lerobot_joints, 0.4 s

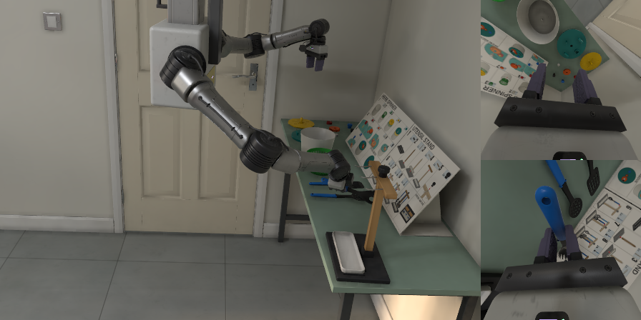R joints 59 32 -83 75 -88 38 -133, 609 -100 114, 24 61 -75, 21 72 66, 18. L joints 53 68 -33 97 -101 114 -119, 472 501 393, -1 1 -100, -66 75 1, 48. Torso joints 437. Base. Camera 426 -1742 932, -11 90 -42, 99 14 6
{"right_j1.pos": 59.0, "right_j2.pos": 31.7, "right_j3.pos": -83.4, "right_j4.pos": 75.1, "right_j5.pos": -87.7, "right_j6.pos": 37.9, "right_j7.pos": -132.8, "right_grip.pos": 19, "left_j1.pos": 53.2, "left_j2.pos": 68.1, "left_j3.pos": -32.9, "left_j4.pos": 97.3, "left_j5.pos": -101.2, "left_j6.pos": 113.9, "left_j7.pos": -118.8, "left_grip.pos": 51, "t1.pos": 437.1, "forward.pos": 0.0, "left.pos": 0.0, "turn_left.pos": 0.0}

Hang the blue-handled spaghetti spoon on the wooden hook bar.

{"right_j1.pos": 49.1, "right_j2.pos": 37.0, "right_j3.pos": -69.9, "right_j4.pos": 77.8, "right_j5.pos": -69.1, "right_j6.pos": 32.0, "right_j7.pos": -134.8, "right_grip.pos": 0, "left_j1.pos": 53.2, "left_j2.pos": 68.1, "left_j3.pos": -32.9, "left_j4.pos": 97.3, "left_j5.pos": -101.3, "left_j6.pos": 113.9, "left_j7.pos": -118.8, "left_grip.pos": 51, "t1.pos": 437.1, "forward.pos": -0.1, "left.pos": -0.1, "turn_left.pos": 0.0}
